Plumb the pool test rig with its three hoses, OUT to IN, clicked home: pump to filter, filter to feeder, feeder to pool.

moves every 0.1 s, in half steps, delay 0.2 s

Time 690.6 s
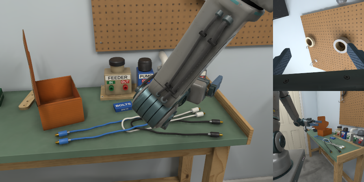C528 R543564398555508583417490555110e556489322

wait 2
R500502502501502506500
R503506506503504512500
R503512510506508519500
R504516514509512527500
R502522518512514535500
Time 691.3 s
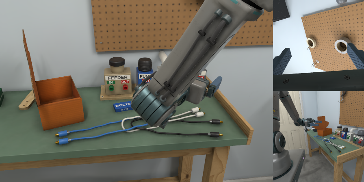C528 R543564398555509583418487556110e556489322

R505526522517518542500e487508524
R505530526520522548500e487510530
R505534530522526554500e485512530
R506538532527530559500e484514532
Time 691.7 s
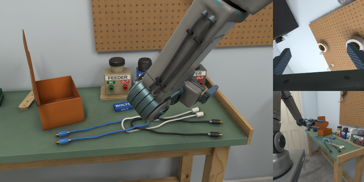C528 R544569402561516578431462562110e553490325

R506542534530534563500e484514536
R504546538534538564500e487516540
R505548540536544566500e487520544
R505550542540548568500e491520547
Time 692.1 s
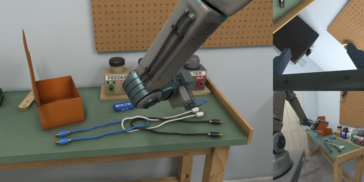C528 R545577409568529567470428562110e550493332

R505550544542552568500e494520549
R505552546544554565500e496520551
R505552546546558563500e498520553
R505550546545560561500e502522552
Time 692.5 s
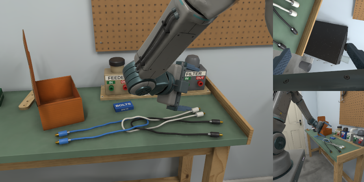C528 R546588418572545553528412537110e547498342

R506548548543562559500e506522552
R506546550543562555500e510522551
R506542550540560550500e512522549
R505540546538558546500e513520545
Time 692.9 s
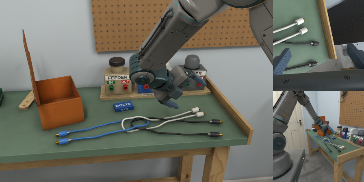C528 R547598427568562539570430486110e547503354

R507534543535556542500e515518541
R509530541532554536500e515518539
R506526538528548533500e516516532
R506522532523542527500e513512529
